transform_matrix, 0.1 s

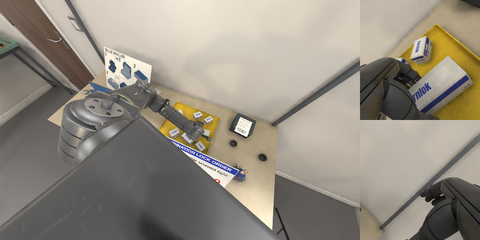R 522 -281 1305, 29 18 -94, 81 47 34, 81, tips 13 -10 103, 18 89 104, 3 90 105, -11 90 102, -24 88 86. L 426 171 890, 0 0 -100, -94 -35 0, 56, tips 13 -5 105, 18 -74 106, 3 -74 105, -10 -74 102, -24 -76 91. Base. Head 42 60. Camera 103 43 1597, 37 33 -87, 67 -75 0
right matrix: -0.505 0.812 0.292 0.522 0.863 0.473 0.177 -0.281 0.006 0.341 -0.940 1.305; gripper: 0.081; thumb: 0.013 -0.010 0.103; index: 0.018 0.089 0.104; middle: 0.003 0.090 0.105; ring: -0.011 0.090 0.102; little: -0.024 0.088 0.086
left matrix: 0.353 -0.936 0.003 0.426 -0.936 -0.353 -0.002 0.171 0.003 -0.003 -1.000 0.890; gripper: 0.056; thumb: 0.013 -0.005 0.105; index: 0.018 -0.074 0.106; middle: 0.003 -0.074 0.105; ring: -0.010 -0.074 0.102; little: -0.024 -0.076 0.091
base: 0.000 0.000 0.000
head: 0.730 1.047

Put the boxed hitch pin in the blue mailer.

right matrix: -0.505 0.813 0.292 0.521 0.863 0.472 0.177 -0.281 0.006 0.341 -0.940 1.305; middle: 0.003 0.089 0.105
left matrix: 0.353 -0.936 0.004 0.426 -0.936 -0.353 -0.002 0.171 0.003 -0.003 -1.000 0.890; gripper: 0.052; thumb: 0.013 -0.008 0.105; index: 0.018 -0.071 0.106; middle: 0.003 -0.070 0.105; ring: -0.010 -0.071 0.102; little: -0.023 -0.070 0.091
head: 0.728 1.047
